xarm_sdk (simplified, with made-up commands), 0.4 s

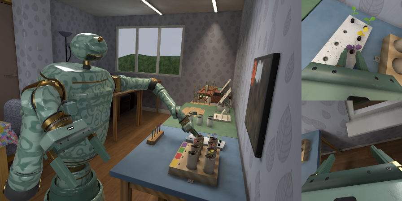R 455 -408 242, 71 1 -70, 0 -100 -1, 110. L 613 437 43, 70 13 -71, 19 -98 0, 26. Base. Camera 730 -740 502, -36 91 -20, 93 37 5
right.set_servo_cartesian([455.0, -408.0, 242.0, -179.3, -45.4, -0.4])
right.set_gripper_position(850)
left.set_servo_cartesian([613.4, 437.1, 43.1, -180.0, -45.1, 10.7])
left.set_gripper_position(201)
base.move(0.0, 0.0, 0.0)

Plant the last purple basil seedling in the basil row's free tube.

right.set_servo_cartesian([454.9, -408.2, 242.1, -179.3, -45.4, -0.4])
left.set_servo_cartesian([621.7, 436.7, 38.8, -180.0, -45.1, 10.7])
left.set_gripper_position(78)
base.move(0.1, -0.2, 0.0)
